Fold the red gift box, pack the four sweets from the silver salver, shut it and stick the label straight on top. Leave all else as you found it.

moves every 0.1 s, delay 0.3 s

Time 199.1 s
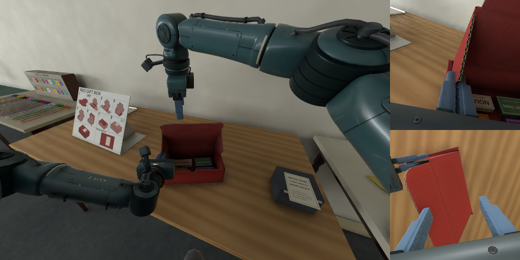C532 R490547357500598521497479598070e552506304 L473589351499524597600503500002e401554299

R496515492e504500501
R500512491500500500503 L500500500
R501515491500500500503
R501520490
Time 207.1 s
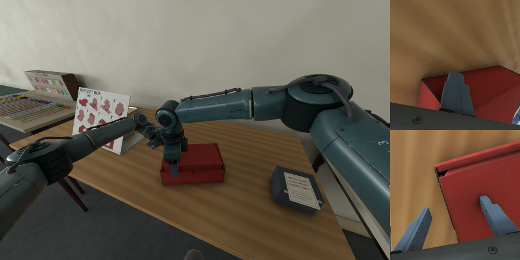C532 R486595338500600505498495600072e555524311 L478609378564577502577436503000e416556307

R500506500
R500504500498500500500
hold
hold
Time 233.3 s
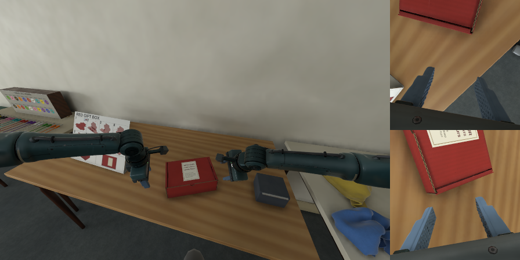C532 R535617354474583548493448585060e613552293 L455612340496598520517521404061e393539294

hold
hold
hold
hold
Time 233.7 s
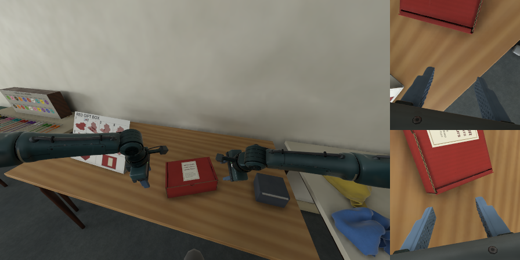C532 R535617354474583548493448585060e613552293 L455612340496598520517521404061e393539294

hold
hold
hold
hold
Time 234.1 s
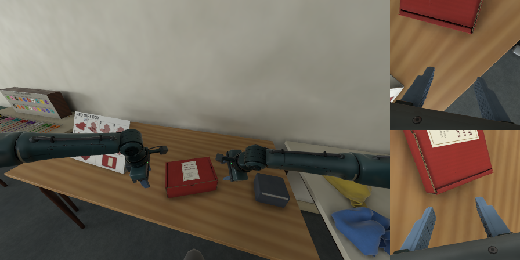C532 R535617354474583548493448585060e613552293 L455612340496598520517521404061e393539294

done
